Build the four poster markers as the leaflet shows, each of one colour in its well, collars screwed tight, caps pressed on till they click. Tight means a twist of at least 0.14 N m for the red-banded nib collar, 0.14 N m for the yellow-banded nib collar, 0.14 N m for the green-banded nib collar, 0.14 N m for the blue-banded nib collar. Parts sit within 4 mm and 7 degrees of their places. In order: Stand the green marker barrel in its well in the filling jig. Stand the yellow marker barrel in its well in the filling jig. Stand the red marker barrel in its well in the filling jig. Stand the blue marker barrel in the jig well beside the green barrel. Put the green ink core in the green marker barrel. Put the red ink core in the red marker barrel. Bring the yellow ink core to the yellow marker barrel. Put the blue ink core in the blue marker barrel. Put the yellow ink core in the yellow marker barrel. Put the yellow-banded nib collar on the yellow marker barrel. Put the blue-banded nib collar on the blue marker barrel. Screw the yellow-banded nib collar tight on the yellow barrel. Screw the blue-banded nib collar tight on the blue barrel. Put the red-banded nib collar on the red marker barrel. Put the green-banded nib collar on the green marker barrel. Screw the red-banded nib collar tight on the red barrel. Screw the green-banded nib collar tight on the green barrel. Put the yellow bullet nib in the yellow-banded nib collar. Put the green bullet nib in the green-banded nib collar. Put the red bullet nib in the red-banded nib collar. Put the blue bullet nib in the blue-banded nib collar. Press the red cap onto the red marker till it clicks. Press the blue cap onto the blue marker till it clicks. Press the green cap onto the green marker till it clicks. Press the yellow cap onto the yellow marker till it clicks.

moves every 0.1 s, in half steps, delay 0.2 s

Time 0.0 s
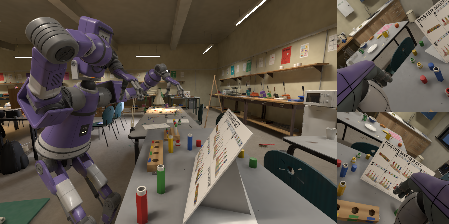C508 R455510428500600500593500464096t515488623i521606624m504606625r487607622e419465362 L508511515500600500407500536096t515512623i521394624m504394625r487393622e440504566

hold
R500494500e513510500 L500492500
R498478501e527516500 L498476501e494476502
R498462501499500498500e530508503 L498462501499500498500e490456503
R500454500e525498507 L500454500e487442504
R500460500e518494505 L500458500e489440503
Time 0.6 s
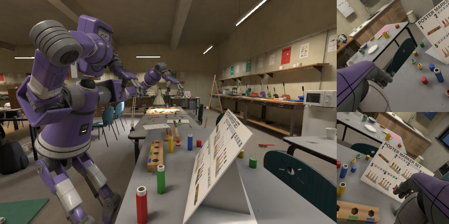C508 R455506428500600500593500464096t515488623i521606624m504606625r487607622e422467362 L508508515500600500407500536096t515512623i521394624m504394625r487393622e439501566

R500476500501500502500e516500504 L502476499501500502500e490454503
R502494499e514510504 L502494499e494476502
Re509512502 L502504499e498494501
hold
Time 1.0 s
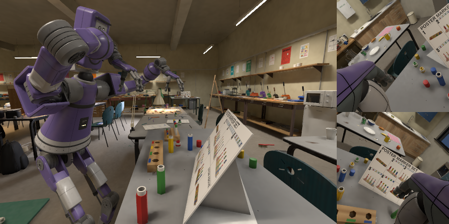C508 R455499428500600500593500464096t515488623i521606624m504606625r487607622e426466363 L508500515500600500407500536096t515512623i521394624m504394625r487393622e436489566

R500498500
hold
E500503
E497516
E495534
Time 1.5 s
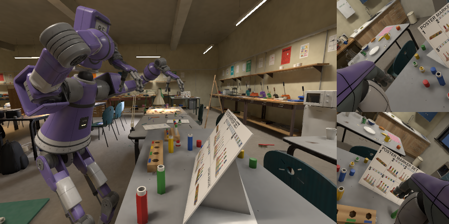C508 R455499427500600500593500464096t515488623i521606624m504606625r487607622e427468363 L508501515500600500407500536096t515512623i521394624m504394625r487393622e436489566

E493543
E495533
hold
hold
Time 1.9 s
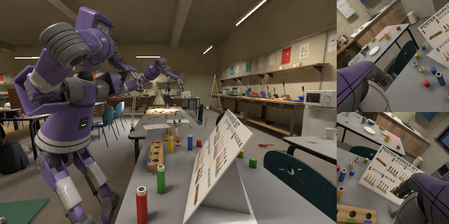C508 R455499427500600500593500464096t515488623i521606624m504606625r487607622e427468363 L508501515500600500407500536096t515512623i521394624m504394625r487393622e436489566

hold
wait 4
Li499500500m500507500r500502500
Li497500500m500533494r500520501
Li495500500m501555473r501551487
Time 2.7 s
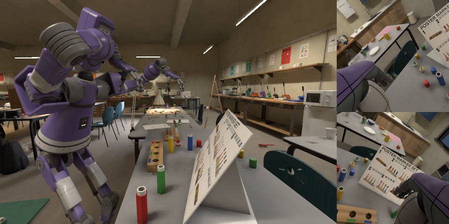C508 R455499427500600500593500464096t515488623i521606624m504606625r487607622e427468363 L508501515500600500407500536096t515512623i521394624m504394625r487393622e436489566

Lm502549457r502561457
Li497500500m502526462r502540448
hold
Lm500502493r501501488
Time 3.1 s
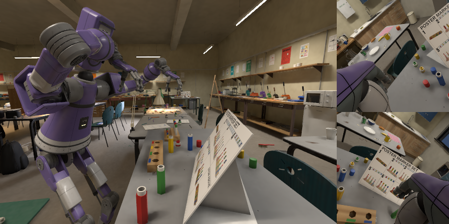C508 R455499427500600500593500464096t515488623i521606624m504606625r487607622e427468363 L508501515500600500407500536074t515512623i517396624m505449598r488447605e436489566

Lm500500495r500500495
Lm500500496
Ri499500500m500493500r500499500
Ri497500500m500467494r500480501
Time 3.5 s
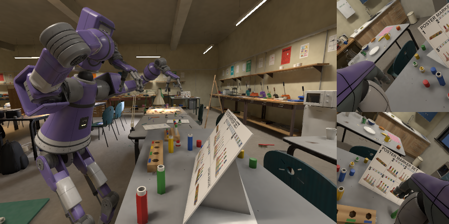C508 R455499427500600500593500464096t515488623i521606624m504606625r487607622e427468363 L508501515500600500407500536071t515512623i515395624m506457577r490460569e436489566

Ri495500500m501445473r501448487
Rm502451457r502438457
Ri497500500m502474462r502461448
Rm501493480r502488463
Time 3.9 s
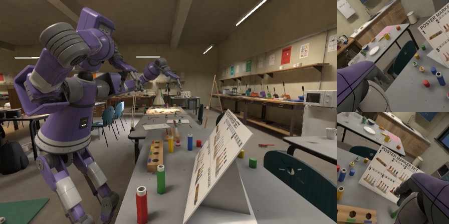C508 R455499427500600500593500464084t515488623i518605624m504569616r488580621e427468363 L508501515500600500407500536071t515512623i515395624m506457575r490460567e436489566

Rm500498493r501499488
Rm500500495r500500495
Rm500500496
hold
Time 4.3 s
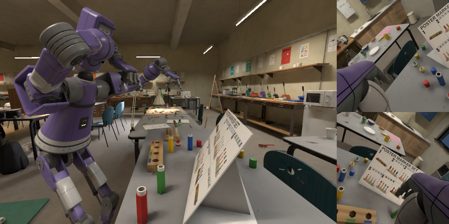C508 R455499427500600500593500464072t515488623i515605624m506544578r490540569e427468363 L508501515500600500407500536071t515512623i515395624m506457575r490460567e436489566

L501502502498500501500
L499506503496500501500
L499510503495500504500
L499512498495502504500
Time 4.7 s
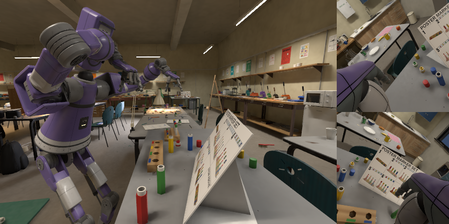C508 R455499427500600500593500464072t515488623i515605624m506544575r490540566e427468363 L508501515500600499407500536071t515512623i515395624m506457575r490460567e436489566

L498514494494504502500
Re500502500 L499514485492506503500e517538494
L501514477493510504500e526536489
L504510467494512502500
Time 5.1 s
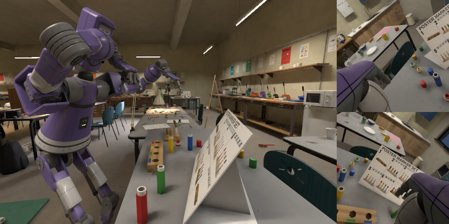C508 R455499427500600500593500464072t515488623i515605624m506544575r490540566e427468363 L508503515498600495407500537071t515512623i515395624m506457575r490460567e438495566

L503506459496514501500e541532476
L503500451498516501500e542526473
L503494444500518500500e546514468
L502488442501518497500e546506466
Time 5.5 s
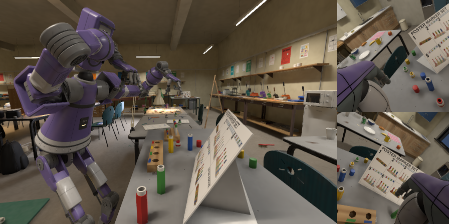C508 R455499427500600500593500464072t515488623i515605624m506544575r490540566e427468363 L508506508496600491411500545071t515512623i515395624m506457575r490460567e445503563

L500484443505518496500e542500467
L498482448507518496500e541492465
L496480455507514496500e534490470
L496482461507512496500e526488477
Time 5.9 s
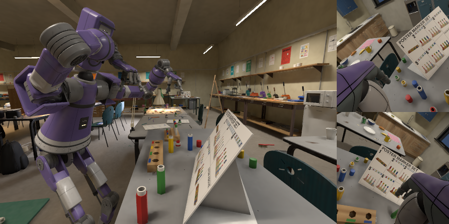C508 R455499427500600500593500464072t515488623i515605624m506544575r490540566e427468363 L509503496496600494418500557071t515512623i515395624m506457575r490460567e455504555

L496484470504510494500e522488478
L497488480503506497500e513492487
L499494490
L499498496500502500500
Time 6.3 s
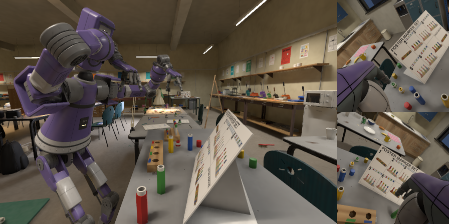C508 R455499427500600500593500464072t515488623i515605624m506544575r490540566e427468363 L508499487499600499424500565071t515512623i515395624m506457575r490460567e461502549

hold
hold
hold
R500500500501500502500
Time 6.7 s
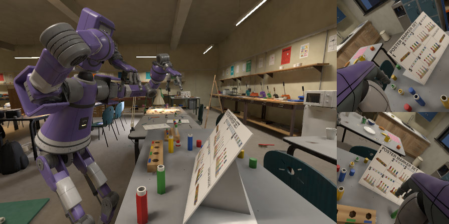C508 R455499427500600500593500464072t515488623i515605624m506544575r490540566e427468363 L508499486500600500425500566071t515512623i515395624m506457575r490460567e462501548

R497504503503500503500
R493508504506498506500e496502495
R487514506510496511500e492502490
R480518511515496518500e494506487
R475522515518496523500e495512485
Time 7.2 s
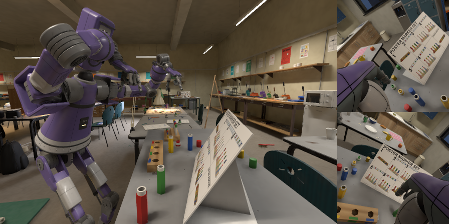C508 R454500428498600502593503464072t515488623i515605624m506544575r490540566e427468363 L508499486500600500425500566071t515512623i515395624m506457575r490460567e462501548

R470522518523498526500e490510482
R461522523527498531500e491516478
R454518526533498535500e487520473
R449510530539500540500e482518470
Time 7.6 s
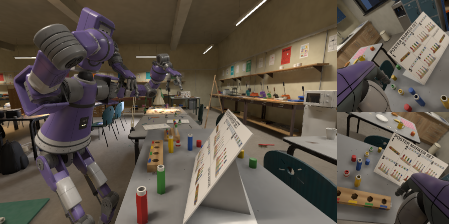C508 R448504432482597515592523468072t515488623i515605624m506544575r490540566e425470359 L508499486500600500425500566071t515512623i515395624m506457575r490460567e462501549

R444500535544502544500e480518471
R442486540550506549500e478524465
R442470542554512554500e477524468
R448452540559516556500e474530466
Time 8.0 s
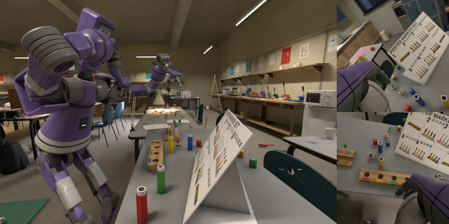C508 R436506439456580540581555479072t515488623i515605624m506544575r490540566e422474354 L508499486500600500425500566071t515512623i515395624m506457575r490460567e462501548

R460434539562520560500e469528464
R477418531563526563500e465528463
R497402522566532567500e463532464
R521392508567538568500e463536464
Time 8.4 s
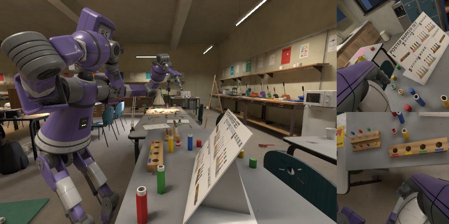C508 R424494450438533571550587503072t515488623i515605624m506544574r490540566e416479346 L508499486500600500425500566071t515512623i515395624m506457575r490460567e462501549

R549390490566544573500e457532466
R578396468566548577500e453534465
R602408445564552580500e452532470
R622430422562554585500e451532472
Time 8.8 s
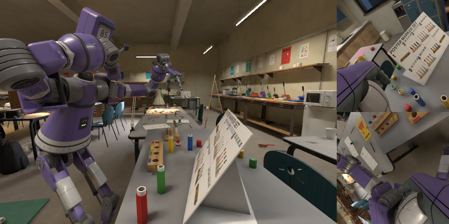C508 R429469452462465586508591540072t515488623i515605624m506544574r490540566e408485339 L508499486500600500425500566071t515512623i515395624m506457575r490460567e462501549

R636458396559558590500e444532472
R641494377556560593500e444526477
R635522367555558596500e449524481
R618542368554554598500e460518488
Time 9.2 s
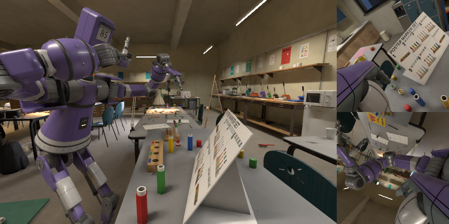C508 R457452435530427562484560578072t515488623i515605624m506544574r490540566e397492333 L508499486500600500425500566071t515512623i515395624m506457575r490460567e462501549

R597560373554550600500e465510490
R570574382556546597500e473504494
R543584399553540596500e479508494
R520576420553536590500e489500497
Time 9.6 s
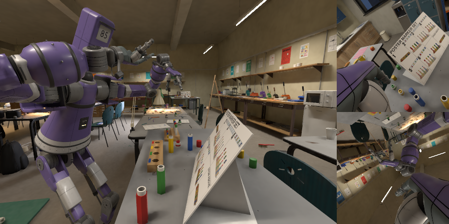C508 R485461405591459511494513599072t515488623i515605624m506544574r490540566e388495330 L508499486500600500425500566071t515512623i515395624m506457575r490460567e462501548

R499566446552532582500e496494499
R483552461550530576500e503492501
R470548474547528573500e507492502
R458542482542524568500e507494502
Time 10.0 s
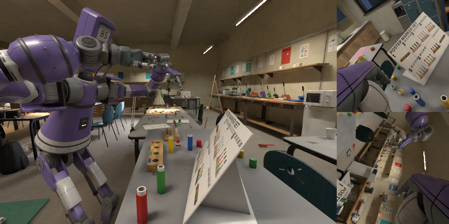C508 R491480386595527482524479595072t515488623i515605624m506544574r490540566e385495329 L508499486500600500425500566071t515512623i515395624m506457575r490460567e462501548

R450538489538522563500e504498501
R446532495532522559500e504496501
R442526498527520556500e507494502
R441518501523518551500e505490503
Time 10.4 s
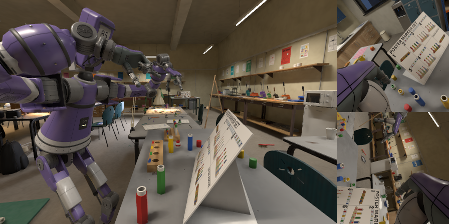C508 R481492382564575484555470578072t515488623i515605624m506544574r490540566e385494329 L508499486500600500425500566071t515512623i515395624m506457575r490460567e462501548

R446514501519516544500e503492501
R448510501513514540500e504498501
R452506501512510536500
R458504501510508530500
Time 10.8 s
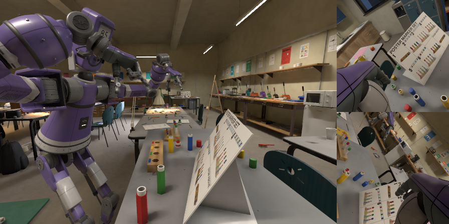C508 R467497382529595493574482564072t515488623i515605624m506544574r490540566e386493330 L508499486500600500425500566071t515512623i515395624m506457575r490460567e462501548

R464502499506508523500
R472500499504506520500
R481500500503504514500e507500502
R490500501501502508500e506506500
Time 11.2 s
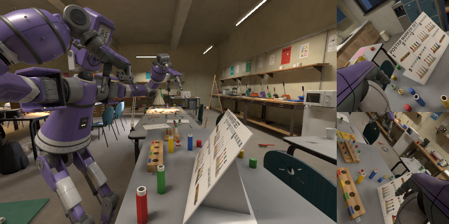C508 R457499383507600499581495558072t515488623i515605624m506544574r490540566e386492330 L508499486500600500425500566071t515512623i515395624m506457575r490460567e462501549

hold
R500500500
hold
R500500500
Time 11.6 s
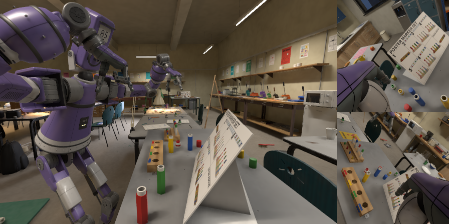C508 R454499383500600500583500556072t515488623i515605624m506544574r490540566e387492330 L508499486500600500425500566071t515512623i515395624m506457575r490460567e462501549

E500502
E497516
E493541
E490564
E489570
E492553
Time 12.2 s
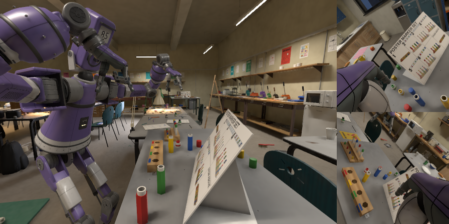C508 R454499383500600500583500556072t515488623i515605624m506544574r490540566e387492330 L508499486500600500425500566071t515512623i515395624m506457575r490460567e462501549

hold
hold
hold
hold
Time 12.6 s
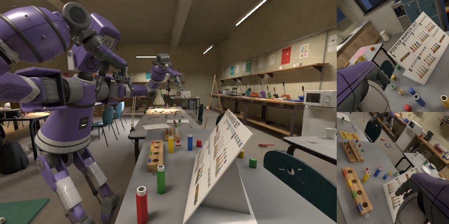C508 R454499383500600500583500556072t515488623i515605624m506544574r490540566e387492330 L508499486500600500425500566071t515512623i515395624m506457575r490460567e462501549

hold
hold
R513520495500504500500t500502501i500498501
R531544490500510500500
R548568486500520500500
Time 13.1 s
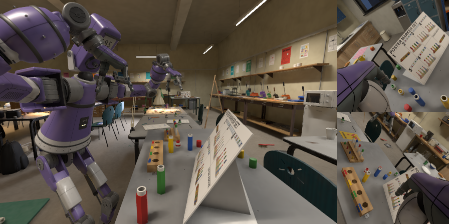C508 R454499383500600500583500556072t515488623i515605624m506544574r490540566e387492330 L508499486500600500425500566071t515512623i515395624m506457575r490460567e462501549

R561580481500528500500
R565588479500532500500
R567592478500534500500
R563594480499534498500e520530507
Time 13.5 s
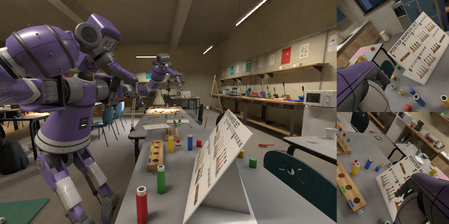C508 R465514379500600500591500542068t515490624i515602625m506544574r490540566e388497330 L508499486500600500425500566071t515512623i515395624m506457575r490460567e462501549

R563596480499532498500e520530507
R561596481499530498500
R557598482499530498500
R554596483499528498500
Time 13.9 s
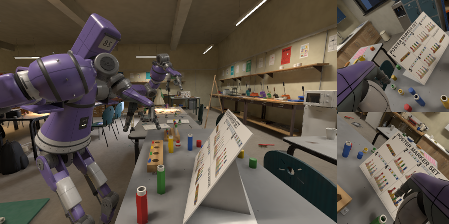C508 R479535375499600500598501519068t515490624i515602625m506544574r490540566e393504331 L508499486500600500425500566071t515512623i515395624m506457575r490460567e462501549

R548592486499524498500t500504501i500497501
R538572487499516498500t500510501i500492501
R525550492499508498500t500513500i500489500
R511526496t500510500i500490499
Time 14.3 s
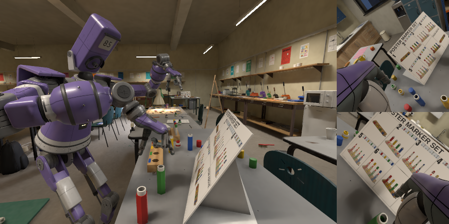C508 R489555371499600500600501500065t515492624i515600625m506544574r490540566e399513335 L508499486500600500425500566071t515512623i515395624m506457575r490460567e462501548

R504510499i500491499
Rt500504499i500489500
Rt500509499i500488500
Rt500511500i500495500
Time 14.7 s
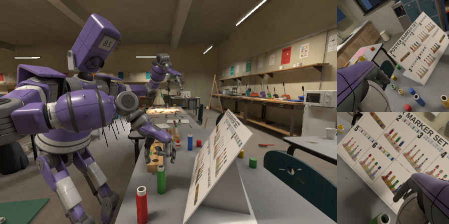C508 R492559371500600500600500498046t515504625i515586625m506544574r490540566e401516336 L508499486500600500425500566071t515512623i515395624m506457575r490460567e462501548

Rt500510500i500496500
Rt500502500i500495500m500500499r500500499
Rt500498500i499500500m501500500
R500502500t500502500i499500500m501500500
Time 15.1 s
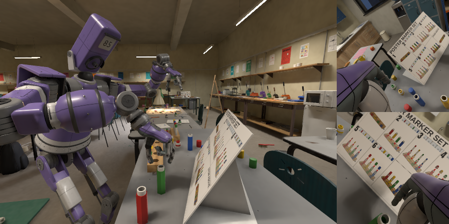C508 R492559371500600500600500498029t515516625i515577625m506544574r490540566e401516336 L508499486500600500425500566071t515512623i515395624m506457575r490460567e462501548

R500512500t500506499i501495499m500500499
R500522500500498500500t501513498i502488498m499500497r500500497
R502532499t500502500i501499500m499500500r500500501e498506501
R502538499500498500500t499500501i499501501
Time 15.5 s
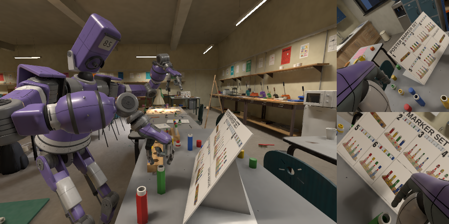C508 R492561371500600500600500498024t515519624i515572625m507544573r490540565e400517336 L508499486500600500425500566071t515512623i515395624m506457575r490460567e462501548

R500534500500498500500t499501501i499499501m500500502r500500502
R498526501i499497500
R500512500t500505500i500496500
Rt500505500i500496500
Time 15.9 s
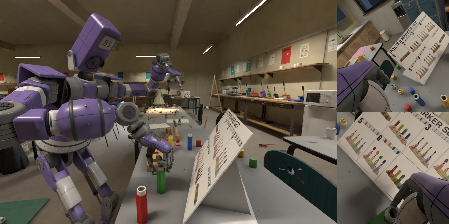C508 R492568371500600500600500500019t515522624i515570625m506543574r490540566e400519337 L508499486500600500425500566071t515512623i515395624m506457575r490460567e462501548

Rt500505500i500496500
Rt500499500i500498500
Rt501506498i501494498r500500499
Rt501513497i502488497m500500497r500500497
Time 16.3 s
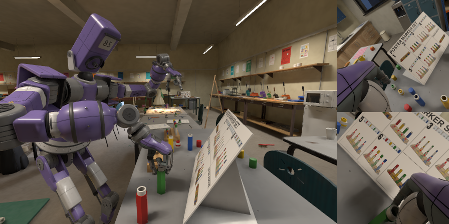C508 R492569371500600500600500500014t515526625i515567626m506543574r490540566e400520337 L508499486500600500425500566071t515512623i515395624m506457575r490460567e462501548

Rt501518495i502484495
R500500500m500500497r500500497
R499496503i502484495m500500497r500500497
R498476507500496500500m500500497
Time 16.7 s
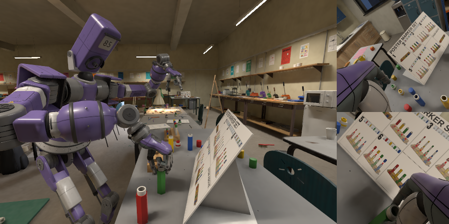C508 R492569371500600500600500500012t515528624i516566625m506543571r490540563e400520337 L508499486500600500425500566071t515512623i515395624m506457575r490460567e462501548

R498454518500490500500m500500497r500500497
R493444548500484500500
R488446580500478500500m500500497r500501497
R486458596500474500500e530484510 L501500502
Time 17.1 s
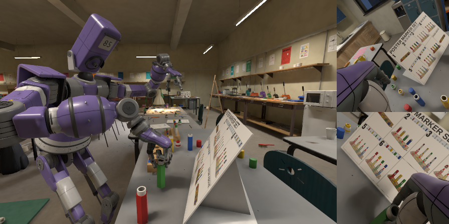C508 R492563374500600500600500505012t515528624i516566625m506544568r490540560e400518337 L508499486500600500425500566071t515512623i515395624m506457575r490460567e462501548

R485466605500472500500t502516495m500500497r500501498
R482474608501472502500
R482482608501472502500
R483488610502472499500t502516496m500501499r500501499
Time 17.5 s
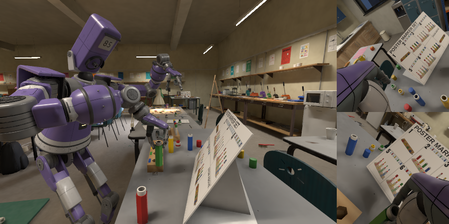C508 R488554395500600500597500524011t515528624i516566625m506544564r490542557e407515339 L508499486500600500425500566071t515512623i515395624m506457575r490460567e462501548

R484496607502472499500
R483504601500474500500e548502539
R485508594500478500500
R488508575500484500500
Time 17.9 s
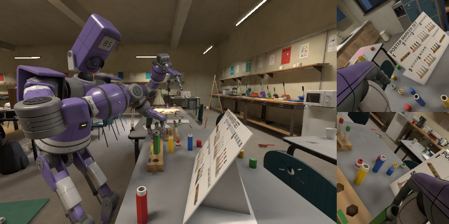C508 R485552418500600500590500544012t515528624i516566625m506545563r490542556e417516346 L508499486500600500425500566071t515512623i515395624m506457575r490460567e462501548

R492508550501490502500
R495504521
hold
R500500500502500499500
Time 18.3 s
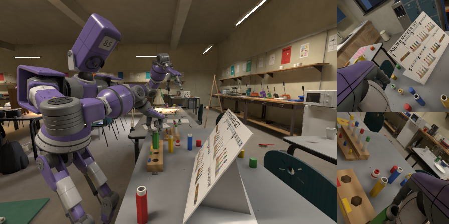C508 R482554433500600500585500553012t515528624i516566625m506545563r490543556e425517354 L508499486500600500425500566071t515512623i515395624m506457575r490460567e462501548

hold
hold
R501510497
R501520497501502497500
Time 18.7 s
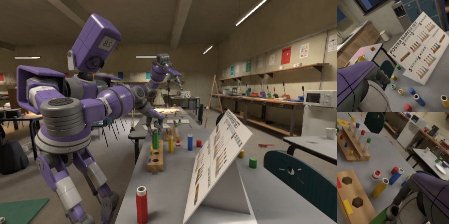C508 R482554433500600501585500553012t515528624i516566625m506545563r490543556e425518354 L508499486500600500425500566071t515512623i515395624m506457575r490460567e462501548

R501530497
R502534499502502499500
R502538499
R502536499
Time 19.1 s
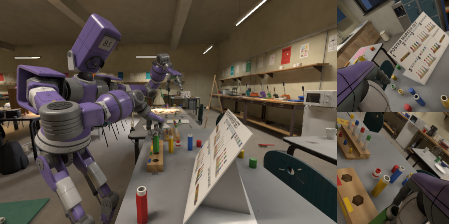C508 R482559432501600501585499552012t515528624i516566625m506545563r490543556e424520354 L508499486500600500425500566071t515512623i515395624m506457575r490460567e462501548

R500532500
R500524500
R498514501
hold
